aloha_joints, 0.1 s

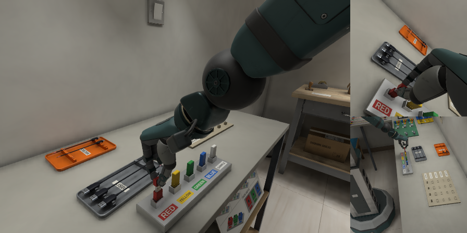R joints 94 12 124 5 0, 39 -498 86, 0 -2 -100, -7 -100 3, 0, tips 16 35 124, 16 56 125, 7 44 67. Torso joints 517. Base. Camera 269 -278 328, -73 -59 -35, -64 77 5
[1.643, 0.216, 2.170, 0.085, 0.001, 0.00, 0.016, 0.035, 0.124, 0.016, 0.056, 0.125, 0.007, 0.044, 0.067, 0.517, 0.000, 0.000, 0.000]

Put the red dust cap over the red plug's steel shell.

[1.641, 0.218, 2.174, 0.079, 0.002, 0.00, 0.016, 0.037, 0.124, 0.016, 0.054, 0.125, 0.007, 0.043, 0.070, 0.517, 0.000, 0.000, 0.000]
